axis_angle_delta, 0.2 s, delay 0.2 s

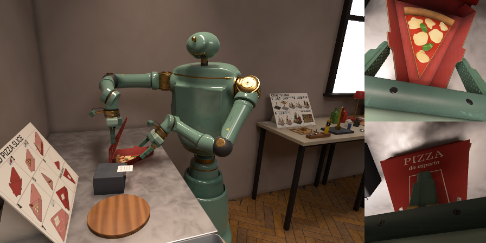R 471 -265 122, 0 0 -100, -65 -76 0, 0. L 372 -180 55, 57 -49 -66, -65 -76 0, 110. Base. Camera 1150 513 506, -83 -49 -27, -52 86 3

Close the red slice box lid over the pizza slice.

right position: 0.9 -0.6 3.6
left position: 1.2 -1.0 -0.5; rotation: 0.03 -0.88 0.48 0.1
base: 0.0 0.0 0.0
